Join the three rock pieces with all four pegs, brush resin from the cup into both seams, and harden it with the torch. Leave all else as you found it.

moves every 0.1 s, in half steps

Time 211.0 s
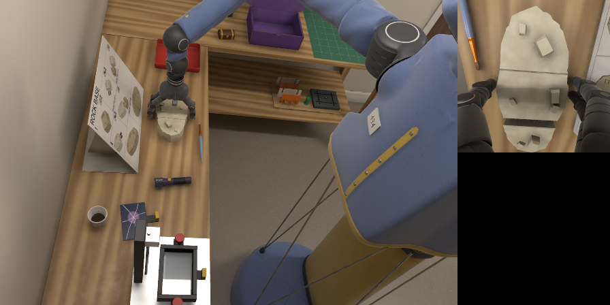C551 R504809530500600500400500498144t500416676i515582678m485583678e577671591

hold
R503484497
R503464497
R501444502500494500500t500503501i500499501m500498501e510476509
R501430508498484501500t500509502i500494501m500494501
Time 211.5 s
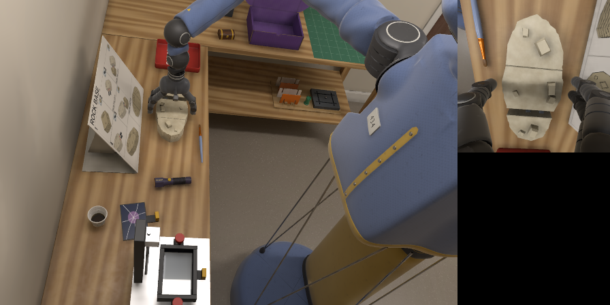C551 R504801530500600500400500494142t500417677i515582679m485582678e578668592

R502434514496470502500t500504501i500498500m500498500
R499456524496456500500t500508502i500494501m500494501
R499472530496448500500t500496499i500502499m500502499
R498476533494446500500
R499480535494446502500
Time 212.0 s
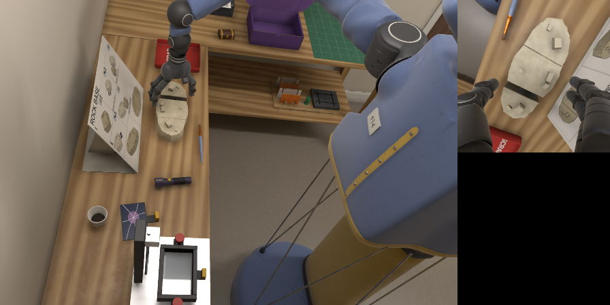C551 R503791538500600494412497452138t500419677i515580678m485580678e586663597

R499488535494444502500e522490511
R502494536493444505500e522490511
R501496539493446505500
R501500539493446505500
R500504537494446507500
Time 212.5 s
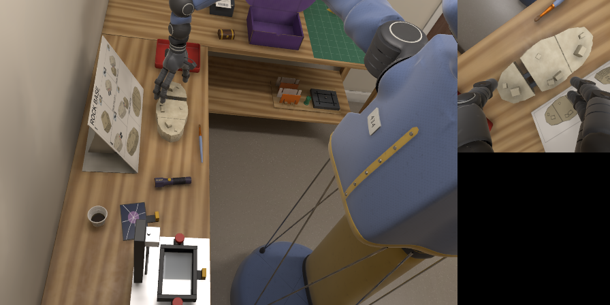C551 R503791548500599487448489415140t500418677i515580678m485580678e593661600

R498512533495446509500
R499518530495444509500
R501522528495446509500
R500522526495450509500e497502499
R501528519496462506500
